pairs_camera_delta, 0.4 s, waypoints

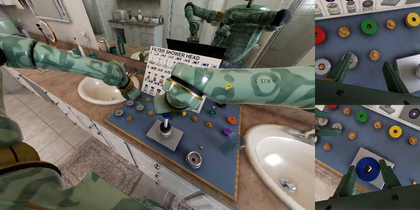R 40 24 403, -7 29 95, 99 -12 11, 47. L -81 -25 560, 40 44 81, 58 57 -59, 64. Base. Camera 493, 0 -70 -71

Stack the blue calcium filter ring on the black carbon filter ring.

R: position x=-4 y=+4 z=+2 rotation rx=+0.0 ry=-0.3 rz=+0.3 grip=-6 | L: position x=-25 y=+8 z=+54 rotation rx=+0.1 ry=-6.1 rz=-6.2 | base forward=+0 left=+0 turn_left=+0.0
